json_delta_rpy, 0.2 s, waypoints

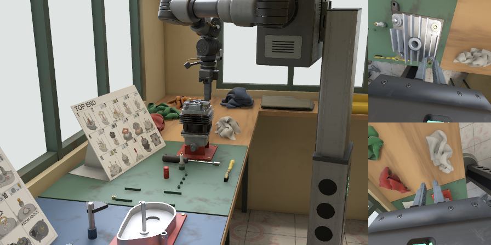R 491 -310 1083, 0 0 -100, -100 -7 0, 18. L 397 -56 1037, 1 0 -100, 13 -99 0, 16. Base. Camera -261 1545 1435, 41 -87 -28, -90 -43 -1

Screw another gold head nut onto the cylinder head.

{"right": {"position": {"x": 0.0, "y": 0.3, "z": 0.3}}, "left": {"position": {"x": -0.1, "y": -0.4, "z": 0.7}, "rotation": {"roll": -0.5, "pitch": -0.1, "yaw": 31.3}}}
